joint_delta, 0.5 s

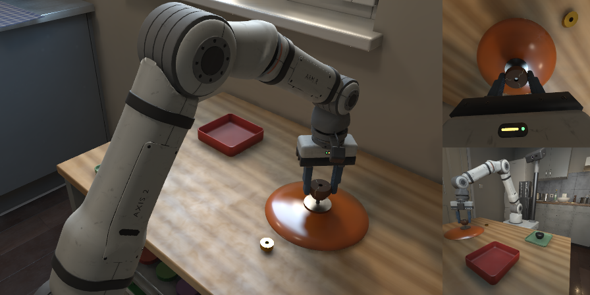R joints 6 25 96 0 58 -52, 599 -55 834, 1 0 -100, -72 69 -1, 48. Torso joints 305. Base. Camera -74 -399 1404, 61 58 -54, 69 -73 0

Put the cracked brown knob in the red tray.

R442489438499572558487 B500500500
